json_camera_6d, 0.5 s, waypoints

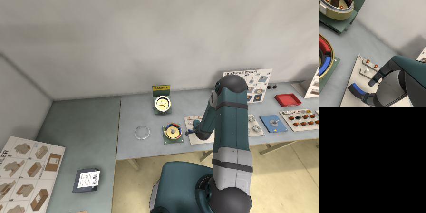R 256 170 976, -1 53 85, 20 -83 52, 10, tips 15 29 124, 15 64 126, 7 44 73. Base. Head 14 55. Camera 1758, 0 -57 -82
{"arm": {"position": [0.256, 0.170, 0.976], "rotation": [-0.980, -0.171, 0.099, 0.197, -0.830, 0.522], "gripper": 0.010, "thumb": [0.015, 0.029, 0.124], "index": [0.015, 0.064, 0.126], "middle": [0.007, 0.044, 0.073]}, "base": [0.000, 0.000, 0.000], "head": [0.244, 0.959]}

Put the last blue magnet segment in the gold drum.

{"arm": {"position": [0.249, 0.174, 0.983], "rotation": [-0.983, -0.161, 0.092, 0.185, -0.830, 0.526], "gripper": 0.010, "thumb": [0.015, 0.029, 0.124], "index": [0.015, 0.064, 0.126], "middle": [0.006, 0.043, 0.074]}, "base": [0.000, 0.000, 0.000], "head": [0.243, 0.959]}
